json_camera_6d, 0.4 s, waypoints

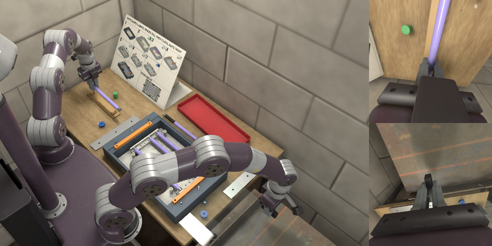R 289 294 1227, -1 66 75, -72 51 -47, 14. L -425 -173 1700, 1 65 76, -73 52 -44, 15. Base. Camera 1241, -1 -66 -75
{"right": {"position": [0.289, 0.294, 1.227], "rotation": [0.695, 0.542, -0.473, -0.719, 0.515, -0.466], "gripper": 0.014}, "left": {"position": [-0.425, -0.173, 1.700], "rotation": [0.679, 0.553, -0.483, -0.734, 0.518, -0.440], "gripper": 0.015}, "base": [0.000, 0.000, 0.000]}

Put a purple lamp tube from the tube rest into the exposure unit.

{"right": {"position": [0.289, 0.294, 1.225], "rotation": [0.695, 0.543, -0.471, -0.719, 0.503, -0.480], "gripper": 0.007}, "left": {"position": [-0.325, -0.094, 1.610], "rotation": [0.678, 0.550, -0.488, -0.735, 0.514, -0.442], "gripper": 0.009}, "base": [0.000, 0.000, 0.000]}
